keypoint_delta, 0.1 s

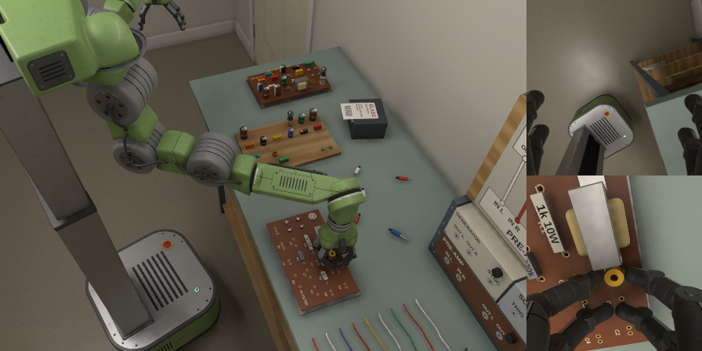R 178 1079 599, 1 100 -8, 99 0 13, 18, tips 18 -17 146, 18 17 147, -18 8 144, -18 -9 144. L -367 934 1464, 0 100 0, 100 0 -2, 126, tips 18 74 147, 18 -74 147, -18 -74 147, -18 74 147. Base. Camera 1124, -1 77 63, 100 1 0

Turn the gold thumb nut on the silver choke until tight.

R504501502513499482505500524t500498500i500502500m500504500r500496500 L500500500 B500500500
